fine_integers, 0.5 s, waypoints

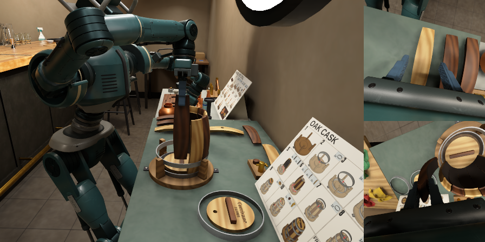R 427 -103 307, 10 -25 -96, -34 90 -27, 20. L 239 327 98, -46 -20 -87, -39 92 0, 66. Base. Camera 705 -790 531, -35 87 -36, 92 38 4
42726,-10314,30697,-5493,30131,-4147,1992,23883,32717,9836,5182,-25722,1424,6635,0,0,0

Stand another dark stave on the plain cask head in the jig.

42586,-8075,27373,-6260,29983,-4006,6,24068,32877,6277,5189,-25723,1426,6635,-10,-11,0
